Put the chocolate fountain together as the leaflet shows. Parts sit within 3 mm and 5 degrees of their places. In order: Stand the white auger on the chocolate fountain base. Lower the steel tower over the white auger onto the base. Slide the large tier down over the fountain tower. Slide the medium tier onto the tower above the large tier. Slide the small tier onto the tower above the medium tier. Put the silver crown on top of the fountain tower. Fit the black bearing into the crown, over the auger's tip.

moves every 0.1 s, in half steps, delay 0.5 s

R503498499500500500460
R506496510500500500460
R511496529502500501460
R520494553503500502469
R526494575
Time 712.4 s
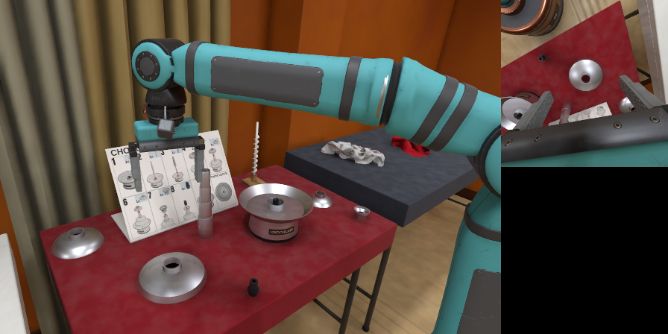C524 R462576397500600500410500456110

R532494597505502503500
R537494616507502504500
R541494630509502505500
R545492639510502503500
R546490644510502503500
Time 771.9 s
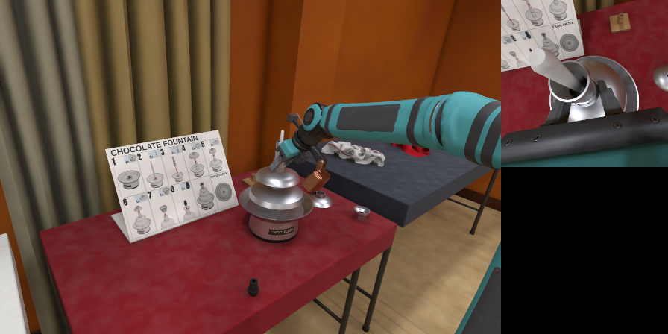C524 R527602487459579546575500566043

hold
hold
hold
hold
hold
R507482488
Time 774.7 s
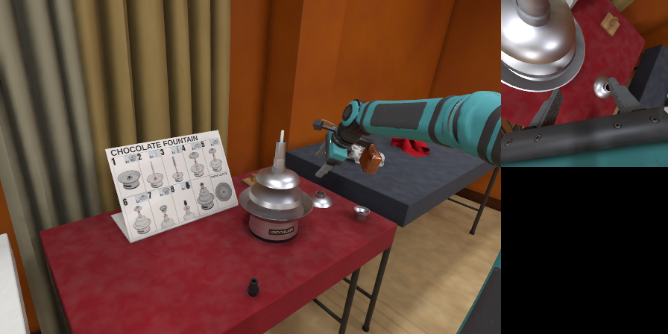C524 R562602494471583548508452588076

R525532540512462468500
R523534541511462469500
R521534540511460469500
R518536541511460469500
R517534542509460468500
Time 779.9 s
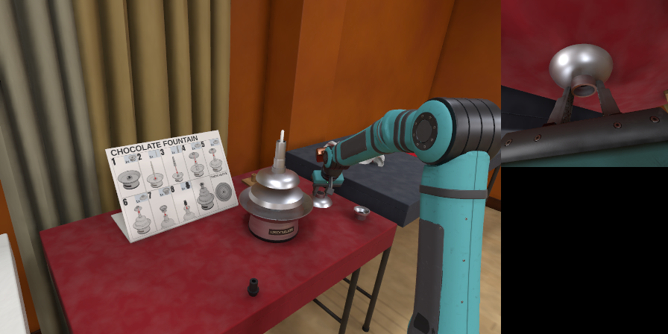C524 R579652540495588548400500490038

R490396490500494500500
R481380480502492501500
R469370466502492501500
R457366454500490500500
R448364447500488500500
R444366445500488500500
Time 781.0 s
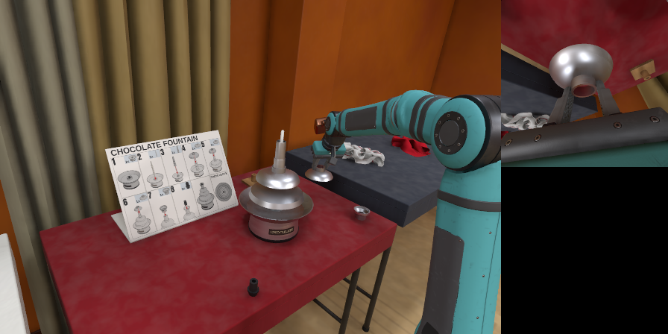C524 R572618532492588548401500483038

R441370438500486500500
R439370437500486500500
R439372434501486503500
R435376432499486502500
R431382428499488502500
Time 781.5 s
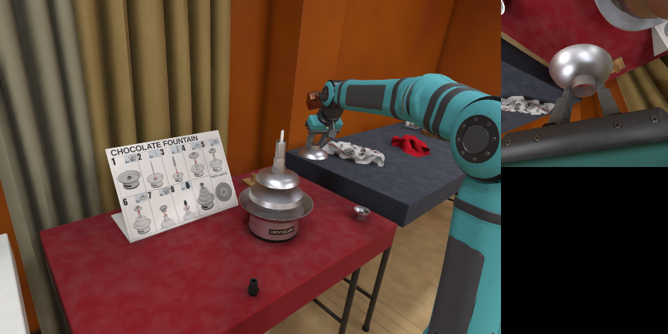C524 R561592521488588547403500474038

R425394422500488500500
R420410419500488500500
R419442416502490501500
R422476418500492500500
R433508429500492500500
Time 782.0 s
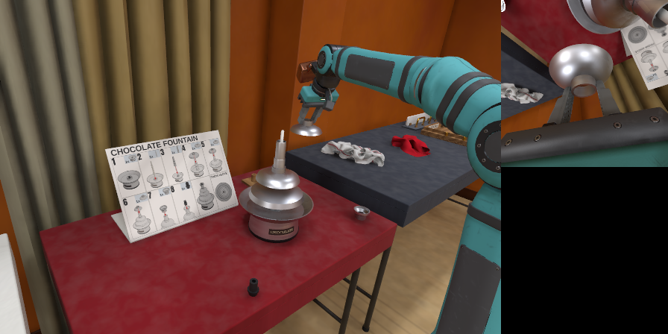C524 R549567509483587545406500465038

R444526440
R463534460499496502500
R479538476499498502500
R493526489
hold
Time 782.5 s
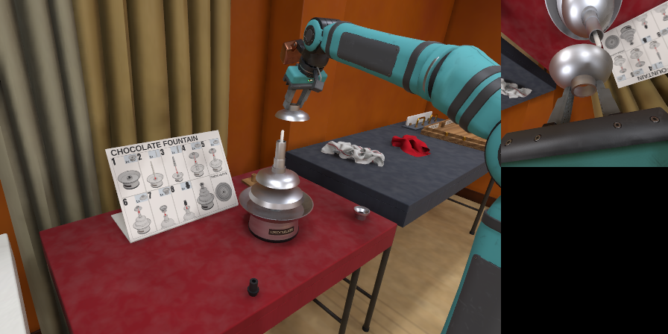C524 R533555494480587544409501459038

hold
hold
hold
hold
R503498499
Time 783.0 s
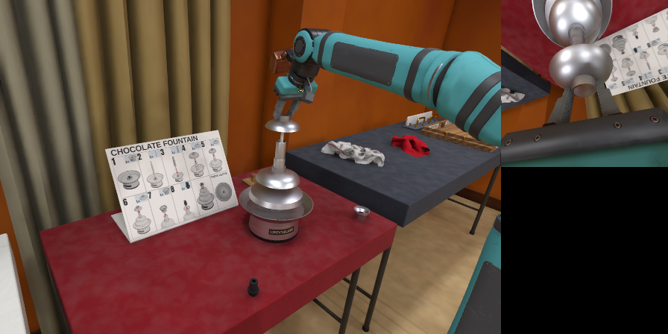C524 R527561487479588543410500456038

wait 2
R502512497
R502528497
R502548497
R501560498
R501562498
R501560498
R501554498
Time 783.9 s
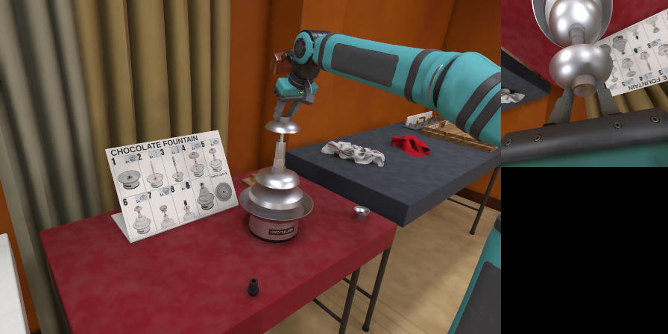C524 R527562487479588544410500456038

R501550498
R501552498
R501554498
R501556498
R501554498
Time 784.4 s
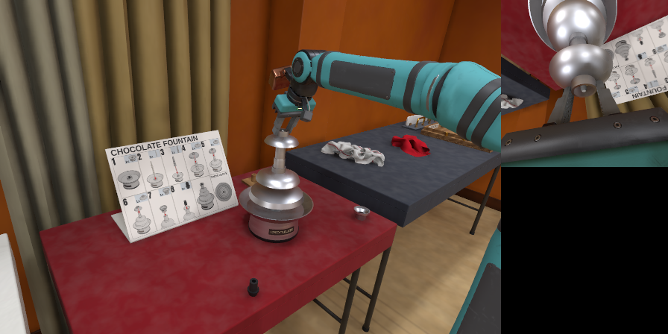C524 R527574487479588543410500456038

R501546498
R501534498
R502520497
hold
hold
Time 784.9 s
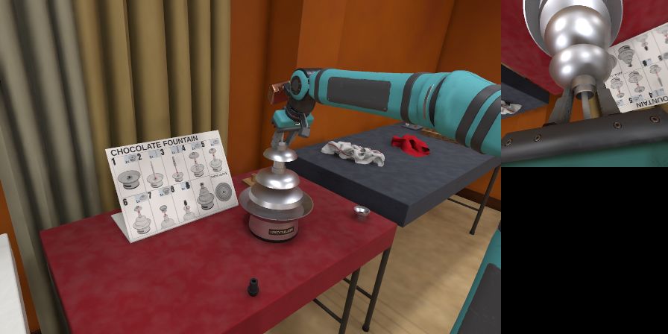C524 R527585487479588544410500456038

hold
hold
R501500498500500500525
hold
hold
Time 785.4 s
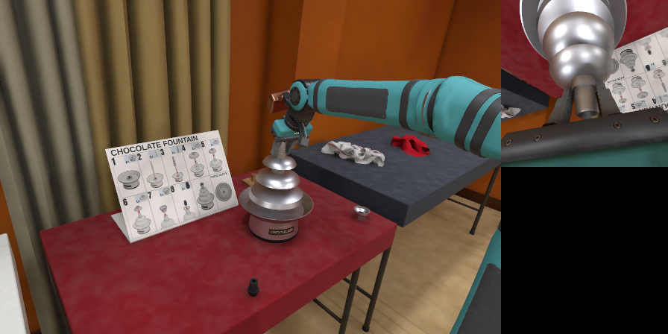C524 R527590487479587544410500456038

hold
R501498498
hold
hold
R503482490
R508464482
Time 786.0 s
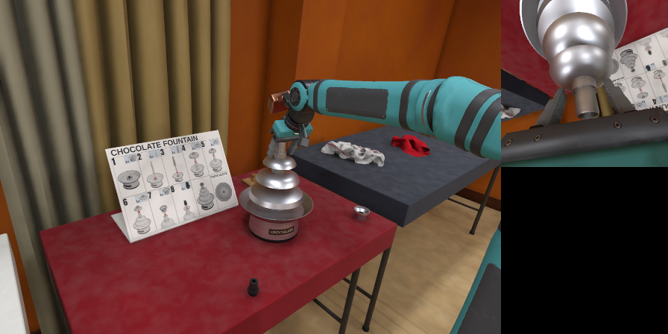C524 R527591487479587544410500456063

R515438470
R525426461
R552432458500504500500
R583452460498508499529
R615484469498512499500
R635512479498516499500
R640536489498518499500
R642550494498520499500
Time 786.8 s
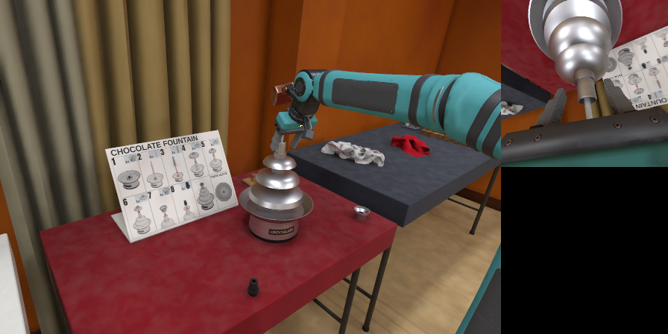C524 R530582483479587544410500456063

R639560504497520498500
R634570513497522498500
R627580525497522498500
R619586534497522498500
R612592542497522498500
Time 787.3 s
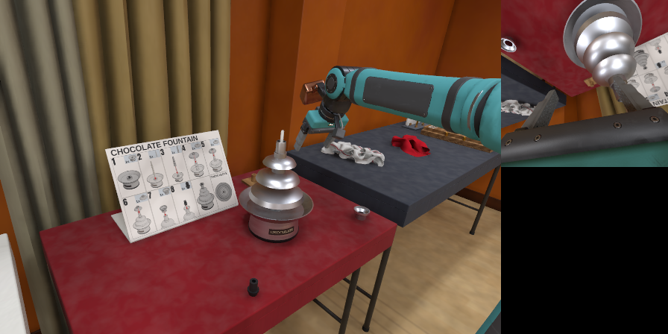C524 R552582478483588544406500465092

R605598549497524498500
R597602556498524496500
R590606561498524496500
R585606565498522499500
R579608567498520499500
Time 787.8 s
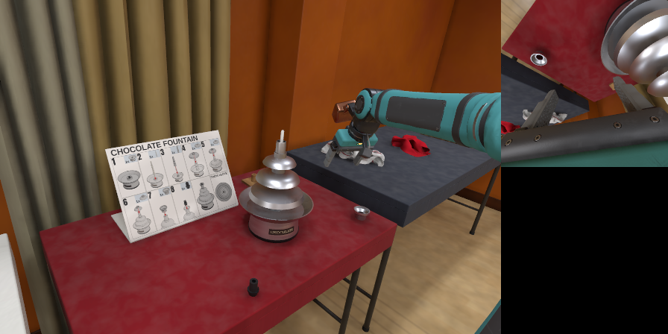C524 R578596482489589544402499478092

R577608567498520499500
R571606564498518499500
R565600559498516499500
R556592551498514499500
R544582539
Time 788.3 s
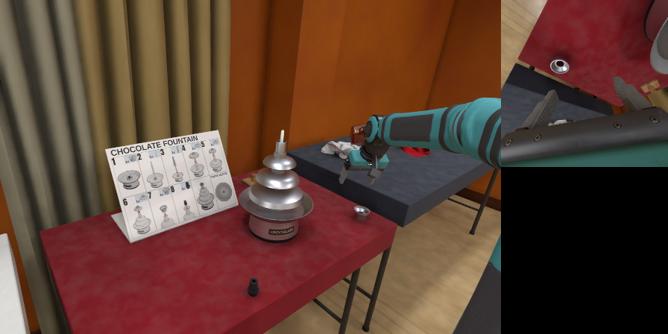C524 R596617494497590543400499494092

R531574530501508498500
R518562517501506498500
R508550509
R502532504
hold
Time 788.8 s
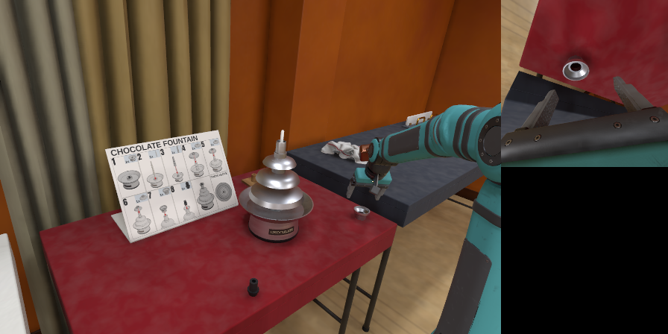C524 R609637506501591542400499505092

hold
hold
hold
hold
hold
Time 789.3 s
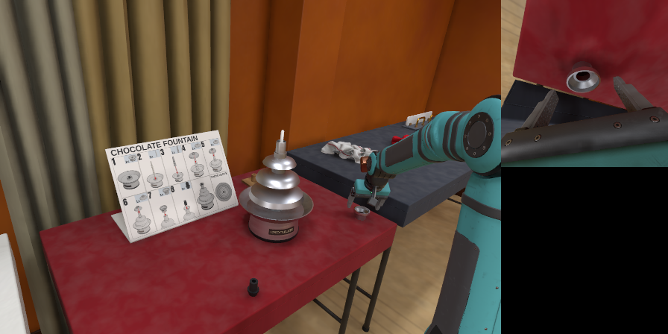C524 R612649510503591542400500508092

R497496498
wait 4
R501512503
R501526505
R500538507
R500536507
R500524504
hold
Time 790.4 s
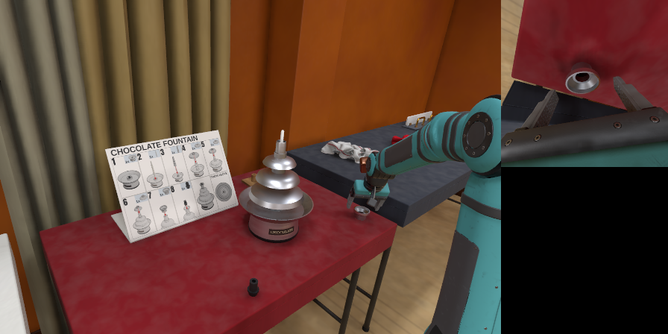C524 R612649510504591542400500508092

hold
R499498497
hold
hold
R499498497500500500460
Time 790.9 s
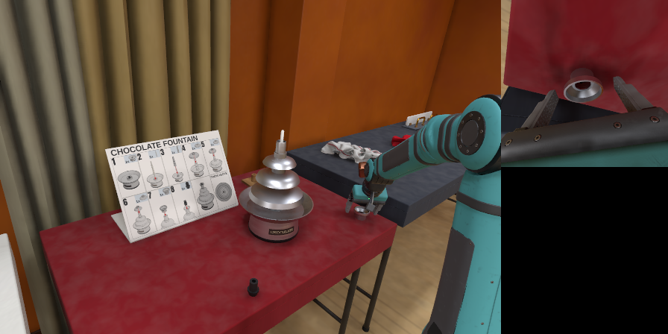C524 R612655511504591542400500508092

R499498497500500500460
R499498497500500500460
R499496497500500500460
R499496497500500500490
R499496497500500500490
R501496498500500500490
hold
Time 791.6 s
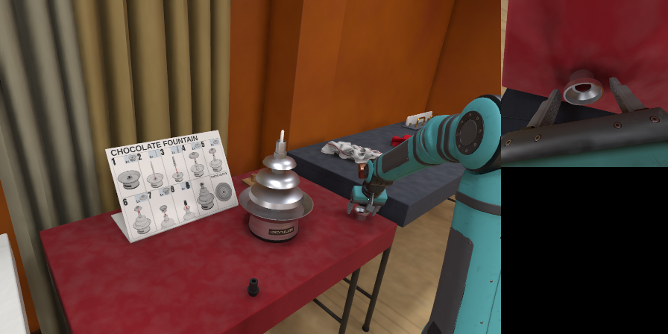C524 R612656511504591542400500508069

hold
R498498499
hold
hold
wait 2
R499480497
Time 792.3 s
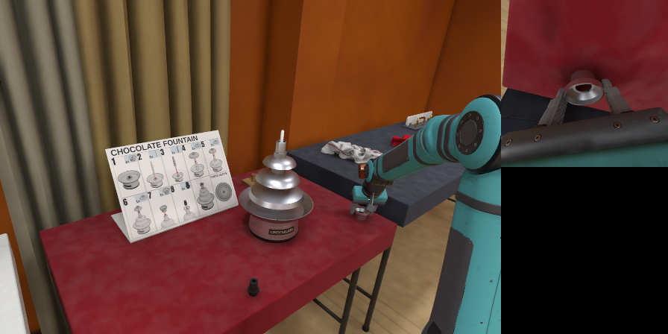C524 R613656511503591542400500508057

R499460497
R493436496500498500500
R487418495500496500500
R468402491500492500500
R452388486500490500500
R433380480502486501500
R422376476502484501500
R411378474502482501500
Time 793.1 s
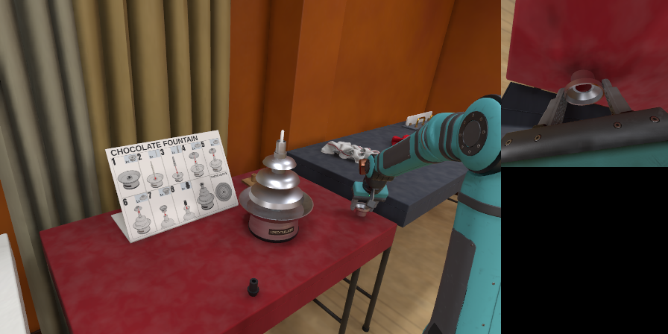C524 R612650511503591542400500508057

R407380474500482500500
R401384471500480500500
R400384470500480500500
R398386469500478500500
R395388470499478502500
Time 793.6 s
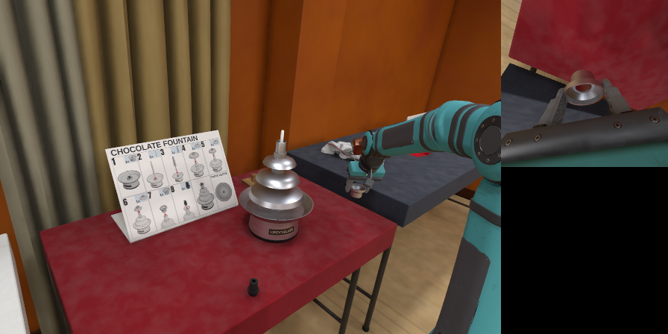C524 R601628508500591542400500500057

R395390470499478502500
R393392469499478502500
R393392469499480502500
R392392468502480501500
R389394468502480501500
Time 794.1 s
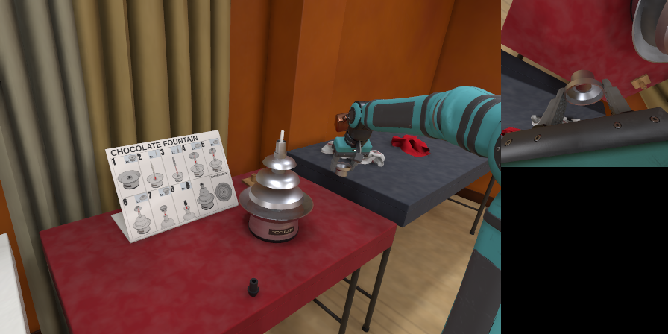C524 R582606503495591542401501486057

R389396468502480501500
R389400468499480502500
R390406466499482502500
R395418470499484502500
R401430471500488500500
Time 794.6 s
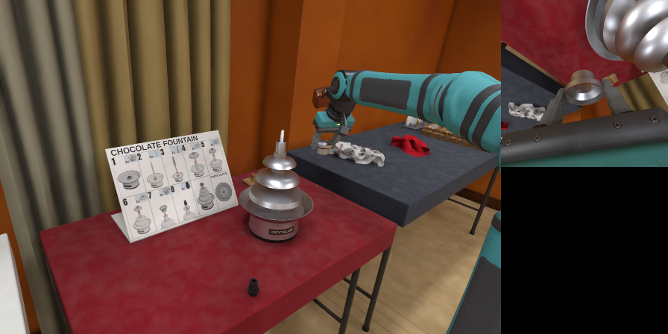C524 R561585497489591540404500472057

R411446474500490500500
R423464477500492500500
R446488482
R469510489501496503500
R487516495
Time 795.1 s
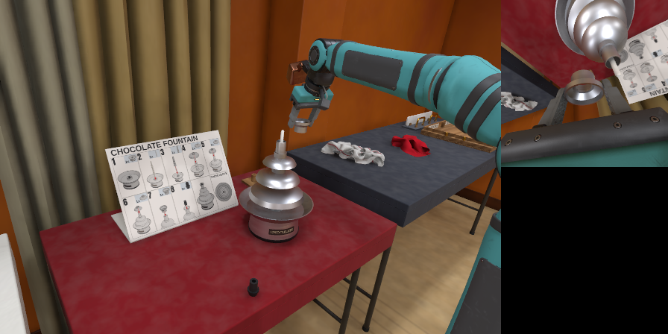C524 R539567491484591539408500461057

R498512496
hold
hold
hold
hold
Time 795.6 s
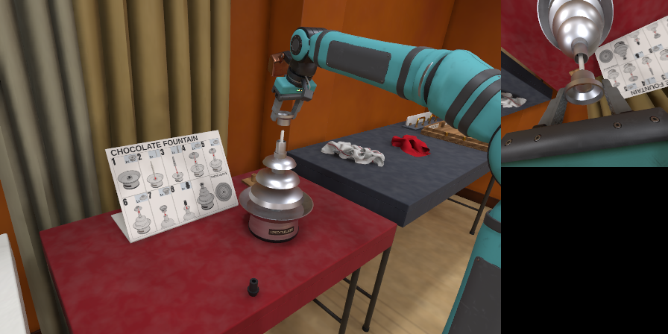C524 R527563488482591538410500457057

hold
hold
R503498499
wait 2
R501514498
R501530498
R501544498
R501548498
R501546498
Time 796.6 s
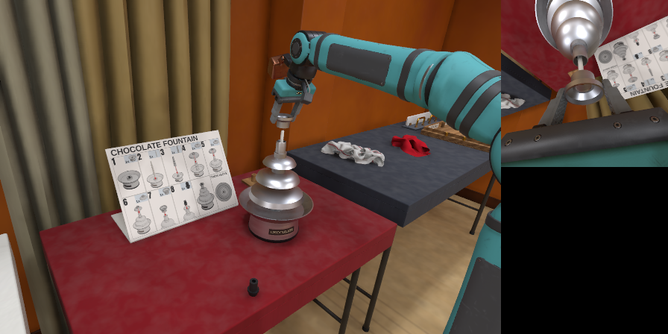C524 R527564487481591538410500456057

R501540498
R501536498
R501530498
R501528498
R501524498
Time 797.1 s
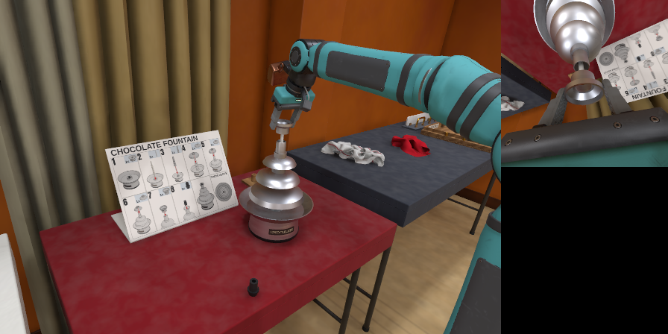C524 R527570488481591538410500456057

R502516497
R502508497
hold
hold
hold
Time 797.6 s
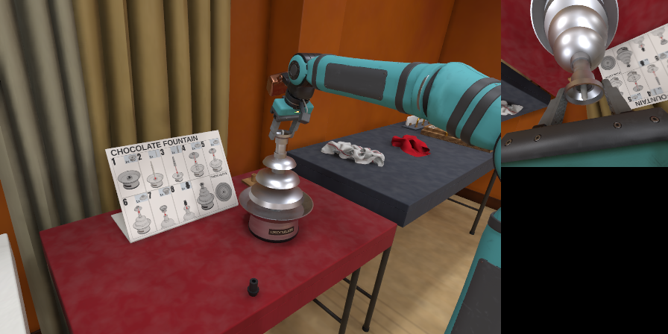C524 R527577488481591538410500456057

R499502497498500499525
hold
hold
R501498498
hold
hold
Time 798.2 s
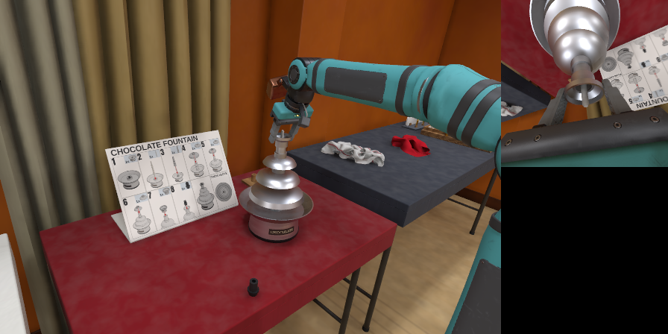C524 R527579488481590538410500456057

hold
R504482493
R507464483
R512440475
R515424462
R511420444500496500500
R505430424500492500476
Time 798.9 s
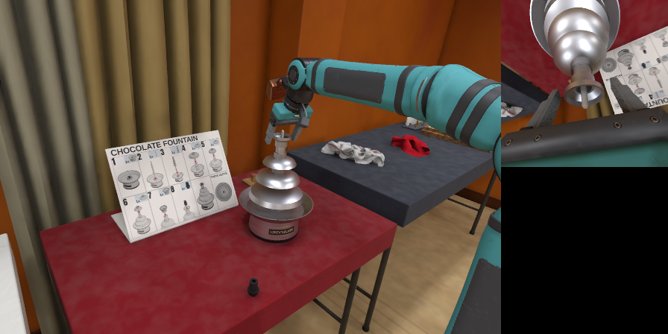C524 R527580488482591538410500456082

R494476406500488500500
R483526398500486500500
R475572395498486499500
R472594396498484499500
R470602400497484501500
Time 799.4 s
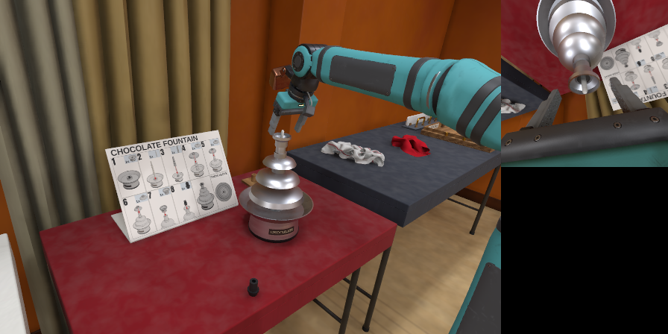C524 R529570483482591538410500456082

R472604401497482501500
R473604403497482501500
R474606404498480499500
R474608404498480499500
R474608404498480499500
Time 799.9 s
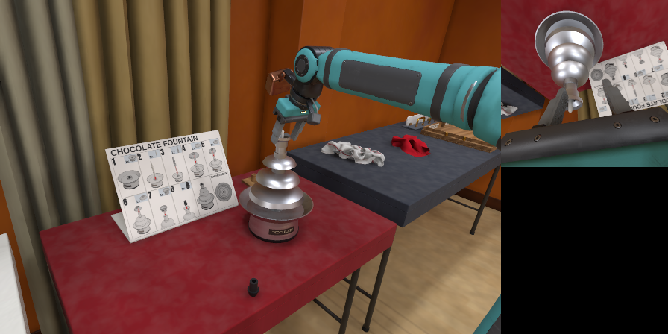C524 R526574464479591536414501448058

R474608404498480499500
R475608407498480499500
R475608407497482501500
R474610409497482501500
R475610412497484501500
